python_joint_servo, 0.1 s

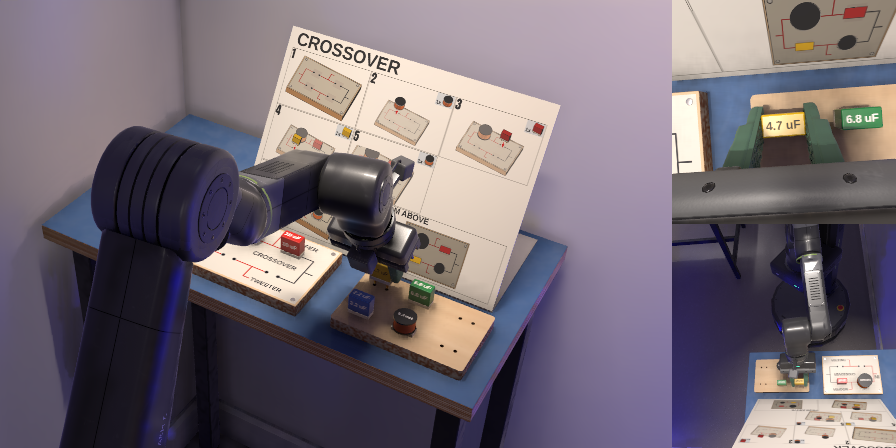R joints -46 39 73 -4 41 8, 565 417 52, 35 29 -89, 65 -76 0, 31. Torso joints 334. Base. Camera 88 -515 935, 31 73 -61, 93 -36 5
arm.servo_j([-0.805, 0.681, 1.276, -0.071, 0.714, 0.143])
arm.gripper.move(0.031)
torso.move(0.334)
base.move(0.000, 0.000, 0.000)

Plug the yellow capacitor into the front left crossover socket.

arm.servo_j([-0.822, 0.640, 1.240, -0.076, 0.792, 0.157])
arm.gripper.move(0.000)
